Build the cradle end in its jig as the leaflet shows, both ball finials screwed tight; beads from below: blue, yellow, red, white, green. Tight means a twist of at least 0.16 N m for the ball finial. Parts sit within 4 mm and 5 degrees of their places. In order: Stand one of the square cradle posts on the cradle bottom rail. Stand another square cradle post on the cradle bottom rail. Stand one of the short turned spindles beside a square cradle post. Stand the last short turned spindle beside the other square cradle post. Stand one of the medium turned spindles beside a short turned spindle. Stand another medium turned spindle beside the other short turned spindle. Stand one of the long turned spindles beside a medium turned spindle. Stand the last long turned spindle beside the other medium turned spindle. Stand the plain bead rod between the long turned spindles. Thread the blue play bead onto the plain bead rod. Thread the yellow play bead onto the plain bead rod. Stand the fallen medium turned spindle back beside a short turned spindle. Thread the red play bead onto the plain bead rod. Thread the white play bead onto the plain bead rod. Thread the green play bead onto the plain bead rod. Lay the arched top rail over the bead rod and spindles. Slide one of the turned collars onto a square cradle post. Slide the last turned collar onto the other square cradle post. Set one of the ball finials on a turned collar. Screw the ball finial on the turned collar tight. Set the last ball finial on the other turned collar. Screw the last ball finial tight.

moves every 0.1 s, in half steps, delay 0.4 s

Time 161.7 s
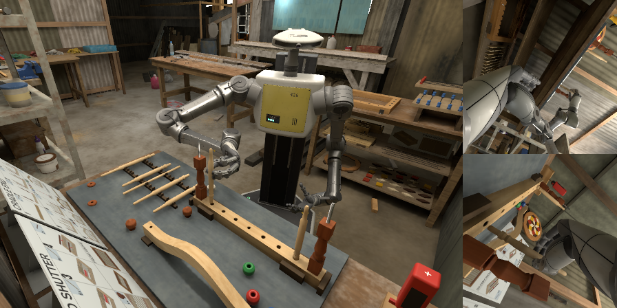C530 R489615420433500426574500433013t516535634i525564636m507564635r489547560e432612519 L586691488437423490550450571104t509510633i525388635m506387635r489387631e656662573

Rt501517494
Rt501517494
Rt501517495
R501498503t501517495
Rt501517495
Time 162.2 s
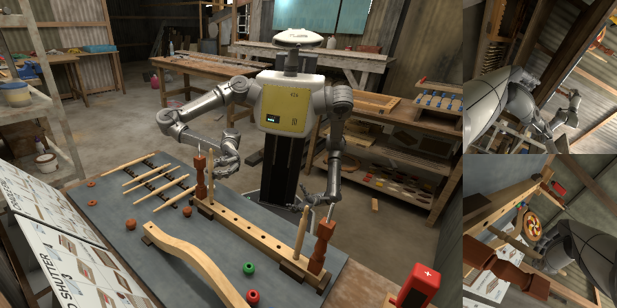C530 R489615421433500426574500433013t516535634i525564636m507564635r489547560e432612519 L586691488437423490550450571104t509510633i525388635m506387635r489387631e656662573

Rt501517494
Rt501517494
Rt501517494
Rt501517495
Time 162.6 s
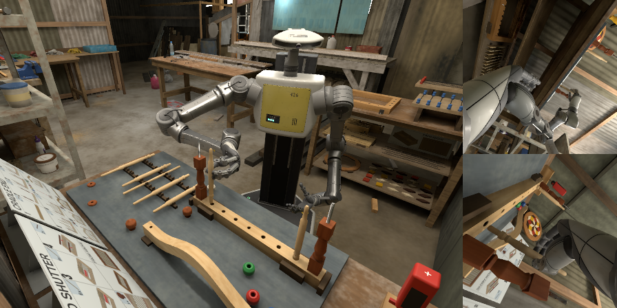C530 R489615421433500426574500433013t516535634i525564636m507564635r489547560e432612520 L586691488437423490550450571104t509510633i525388635m506387635r489387631e656662573

R502500501t501517495
R503504499501500498500t501517495
R503506499t501517494
R502506501501500498500t501517494
